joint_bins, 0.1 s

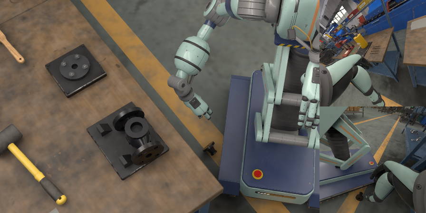R joints -38 18 24 96 63 -76 -75, 111 -366 461, -36 8 -93, 63 75 -18, 42, tips 15 19 124, 24 76 126, 6 75 125, -10 40 66. L joints 124 8 -80 97 87 -100 88, 447 -75 1138, 0 0 -100, -100 0 0, 96, tips 15 12 123, 21 -106 124, 4 -106 125, -13 -107 122. Torso joints 284. Camera 1163 -288 2290, -49 -12 -86, -17 98 -4

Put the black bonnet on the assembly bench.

136 125 122 113 125 135 123 111 128 128 128 128 128 128 128 128 128 128 128 128 128 128 128 128 128 128 128 255 128 128 128 128 128 128 128 128 128 128 128 128 128
